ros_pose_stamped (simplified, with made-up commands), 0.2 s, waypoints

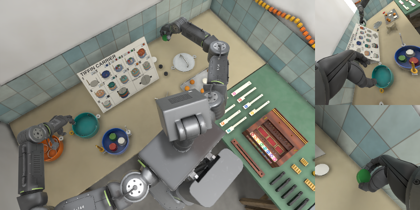R 608 -512 936, 0 -1 -100, 100 -7 0, 36, tips 12 14 105, 20 62 105, 5 62 105, -8 33 49, -18 33 44. L 482 267 1085, 0 0 -100, -34 94 0, 43, tips 13 -12 104, 20 -67 105, 6 -67 105, -8 -34 55, -18 -33 50. Base. Camera 4 165 2026, 26 -26 -93, -71 -71 0
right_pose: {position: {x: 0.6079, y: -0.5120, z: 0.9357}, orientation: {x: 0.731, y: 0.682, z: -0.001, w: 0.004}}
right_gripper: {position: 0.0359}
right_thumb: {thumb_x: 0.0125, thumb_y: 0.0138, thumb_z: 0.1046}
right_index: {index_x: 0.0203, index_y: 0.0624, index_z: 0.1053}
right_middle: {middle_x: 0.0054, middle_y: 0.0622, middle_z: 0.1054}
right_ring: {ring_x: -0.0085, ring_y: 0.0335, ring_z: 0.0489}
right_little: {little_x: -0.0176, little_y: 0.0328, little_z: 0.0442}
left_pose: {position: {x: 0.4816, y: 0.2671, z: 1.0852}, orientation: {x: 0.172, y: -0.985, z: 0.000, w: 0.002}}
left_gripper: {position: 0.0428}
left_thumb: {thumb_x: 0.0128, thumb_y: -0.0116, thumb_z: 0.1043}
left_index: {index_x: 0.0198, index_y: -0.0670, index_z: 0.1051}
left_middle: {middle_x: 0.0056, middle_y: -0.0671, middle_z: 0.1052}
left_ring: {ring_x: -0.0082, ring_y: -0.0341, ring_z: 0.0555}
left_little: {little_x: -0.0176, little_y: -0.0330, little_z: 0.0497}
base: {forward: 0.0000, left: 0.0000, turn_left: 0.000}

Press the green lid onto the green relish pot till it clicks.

right_pose: {position: {x: 0.6030, y: -0.4996, z: 1.0525}, orientation: {x: 0.734, y: 0.680, z: 0.003, w: -0.003}}
right_gripper: {position: 0.0217}
right_thumb: {thumb_x: 0.0149, thumb_y: 0.0439, thumb_z: 0.0955}
right_index: {index_x: 0.0182, index_y: 0.0464, index_z: 0.1014}
right_middle: {middle_x: 0.0049, middle_y: 0.0460, middle_z: 0.1001}
right_ring: {ring_x: -0.0088, ring_y: 0.0337, ring_z: 0.0487}
right_little: {little_x: -0.0176, little_y: 0.0338, little_z: 0.0434}
left_pose: {position: {x: 0.4821, y: 0.2681, z: 1.0846}, orientation: {x: 0.172, y: -0.985, z: 0.000, w: 0.001}}
left_gripper: {position: 0.0427}
left_thumb: {thumb_x: 0.0129, thumb_y: -0.0117, thumb_z: 0.1043}
left_index: {index_x: 0.0207, index_y: -0.0671, index_z: 0.1051}
left_ring: {ring_x: -0.0082, ring_y: -0.0338, ring_z: 0.0546}
left_little: {little_x: -0.0174, little_y: -0.0330, little_z: 0.0492}
base: {forward: -0.0003, left: 0.0001, turn_left: 0.000}
